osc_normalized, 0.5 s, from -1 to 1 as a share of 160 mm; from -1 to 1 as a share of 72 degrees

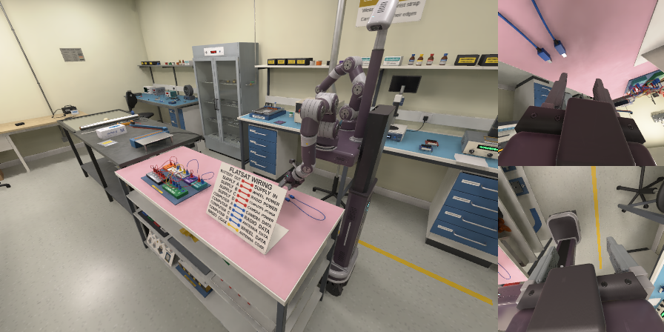R 309 -273 312, 0 0 -100, 0 -100 0, 94. L 176 397 102, 57 -4 -82, 54 77 34, 51. Base. Camera -320 1270 773, 58 -66 -47, -76 -64 -3

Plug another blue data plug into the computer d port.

[-0.006, 0.002, 0.002, 0.000, 0.000, 0.000, -1.00, -0.219, -0.258, -0.104, -0.349, -0.195, 0.236, -0.09, 0.000, 0.000, 0.000]
